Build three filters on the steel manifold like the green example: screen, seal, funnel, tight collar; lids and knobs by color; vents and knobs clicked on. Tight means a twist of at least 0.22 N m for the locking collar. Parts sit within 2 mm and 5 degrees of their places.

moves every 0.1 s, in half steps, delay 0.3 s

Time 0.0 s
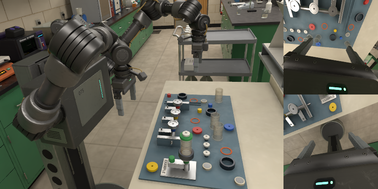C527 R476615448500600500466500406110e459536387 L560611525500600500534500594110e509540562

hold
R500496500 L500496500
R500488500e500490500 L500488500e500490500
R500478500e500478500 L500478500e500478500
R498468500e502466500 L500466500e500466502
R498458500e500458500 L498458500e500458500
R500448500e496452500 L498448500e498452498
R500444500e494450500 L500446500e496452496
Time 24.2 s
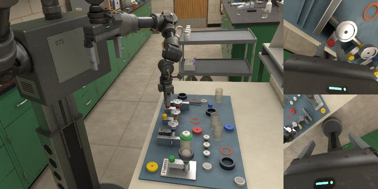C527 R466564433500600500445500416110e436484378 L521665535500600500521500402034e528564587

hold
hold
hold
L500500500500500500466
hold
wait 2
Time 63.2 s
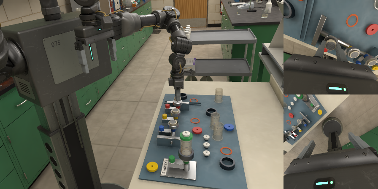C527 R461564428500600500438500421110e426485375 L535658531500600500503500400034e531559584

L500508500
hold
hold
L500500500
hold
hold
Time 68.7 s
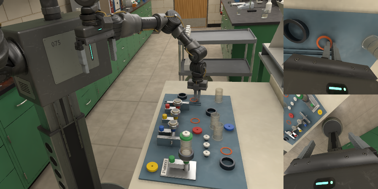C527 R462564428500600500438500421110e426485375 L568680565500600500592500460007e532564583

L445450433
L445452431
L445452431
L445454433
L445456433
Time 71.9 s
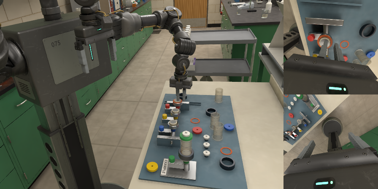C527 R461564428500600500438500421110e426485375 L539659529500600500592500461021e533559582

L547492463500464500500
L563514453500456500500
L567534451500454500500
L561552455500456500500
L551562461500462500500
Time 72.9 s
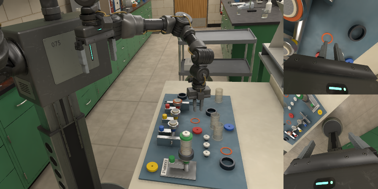C527 R461564428500600500438500421110e426485375 L559669514499600500600501509021e544565563

hold
hold
L500500500
hold
L500506500
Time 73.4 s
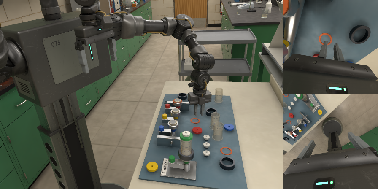C527 R461564428500600500438500421110e426485375 L560674514500600500599500512021e545567560

L498518500
L498528500
L500534500
L500532500
L500524498
L500514500
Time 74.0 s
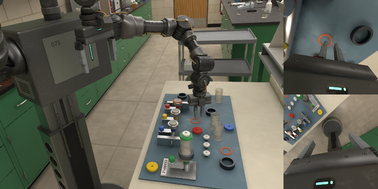C527 R461564428500600500438500421110e426485375 L560678514500600500599500511021e545569559

L500504500
hold
hold
hold
L500502500500500500479
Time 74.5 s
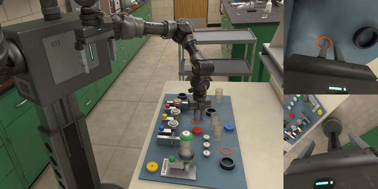C527 R461564428500600500438500421110e426485375 L560683514500600500599500512021e545572557

hold
hold
hold
hold
hold
hold
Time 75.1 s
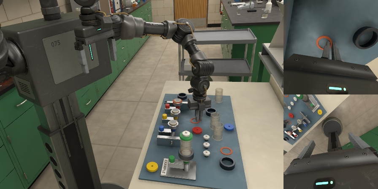C527 R461564428500600500438500421110e426485375 L560683514500600500599500511008e545572557

L500500500
L498490500
L498474500
L498448500
L492426498
L482412494
L470412493
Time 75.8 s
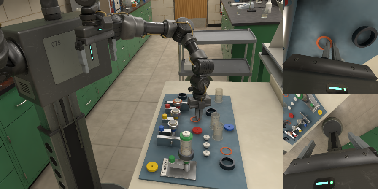C527 R462564428500600500438500421110e426485375 L560679514500600500599500511008e545571558

L452422487e498464512
L436438483
L424456482
L420472480
L426486481
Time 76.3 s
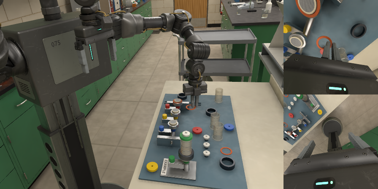C527 R461564428500600500438500421110e426485375 L552659512501600500599499512008e544562564

L442496485
L462506491
L480512494
L492510498
hold
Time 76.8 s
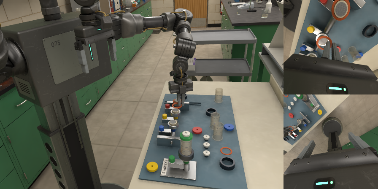C527 R461564428500600500438500421110e426485375 L535653507500600500599500511008e545560562

hold
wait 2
L498498492
L496500484
L496500482
L496500486
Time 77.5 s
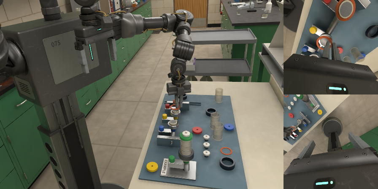C527 R461564428500600500438500421110e426485375 L533655507500600500599500512008e546562561

hold
hold
hold
hold
L500500498
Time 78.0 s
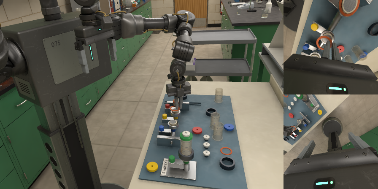C527 R461564428500600500438500421110e426485375 L532655504500600500599500511008e547562557

hold
hold
hold
hold
L498510486
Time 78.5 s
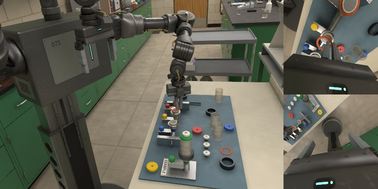C527 R461564428500600500438500421110e426485375 L532655503500600500599500512008e547562557

L495520474
L496520478
L500512492
L500504500
hold
hold
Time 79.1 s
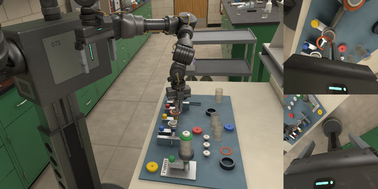C527 R461564428500600500438500421110e426485375 L532658500500600500599500512008e548564552

hold
hold
L500500500500500500513
hold
hold
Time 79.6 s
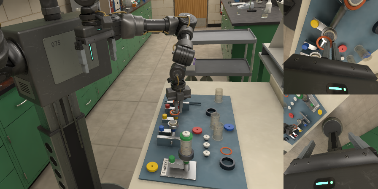C527 R461564428500600500438500421110e426485375 L532659500500600500599500512008e548565552

hold
hold
hold
hold
hold
